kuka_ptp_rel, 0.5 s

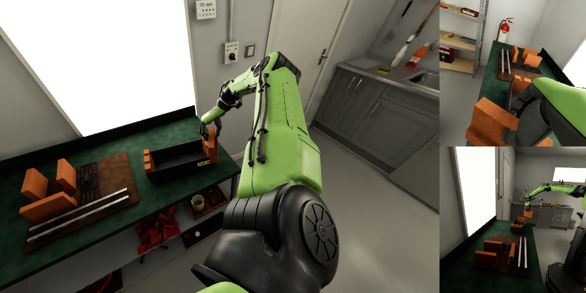R joints -53 109 58 66 86, 396 -544 234, -14 20 -97, 78 62 1, 19, tips 16 30 124, 21 65 125, 4 63 125, -13 61 122. Torso joints 818. Base. Head -60 45. Camera 84 -73 736, 35 -62 -70, -87 -49 0

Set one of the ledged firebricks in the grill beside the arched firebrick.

PTP_REL {A1 -0.17, A2 0.40, A3 0.17, A4 -0.06, A5 -0.05}
GRIP(3.9)
SET_base({forward -2.1, left 0.0, turn_left -0.13})
